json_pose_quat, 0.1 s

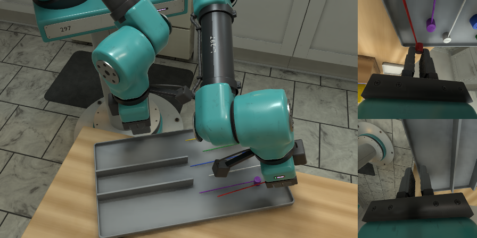R 658 -65 62, -2 10 -100, 97 -23 -4, 14. L 869 156 56, 10 34 -93, -93 37 4, 13. Camera 1149 -158 659, -61 22 -76, 34 94 0
{"right": {"position": [0.658, -0.065, 0.062], "rotation": [0.043, -0.784, -0.619, -0.023], "gripper": 0.014}, "left": {"position": [0.869, 0.156, 0.056], "rotation": [0.139, -0.550, 0.815, 0.117], "gripper": 0.013}}

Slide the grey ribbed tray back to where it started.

{"right": {"position": [0.655, -0.070, 0.055], "rotation": [0.007, -0.768, -0.640, -0.003]}, "left": {"position": [0.882, 0.158, 0.045], "rotation": [0.183, -0.514, 0.828, 0.130], "gripper": 0.000}}
